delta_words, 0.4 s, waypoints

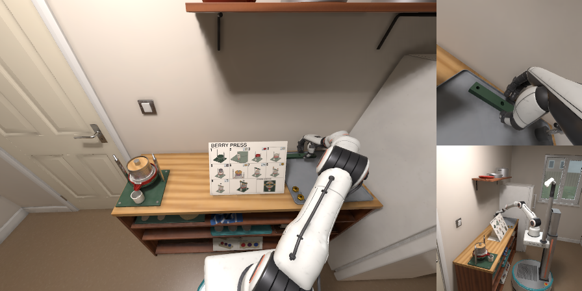R 577 712 748, 0 99 13, -5 -13 99, 42, tips 21 35 176, 33 98 178, 9 98 178, -14 57 94, -31 56 85. Base. Camera 775, 0 65 76, 100 0 0

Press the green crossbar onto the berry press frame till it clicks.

R left 2 away 5 tipaway 0 open 1t500500500i500500500m500500500r499500500l501500501 B500500500
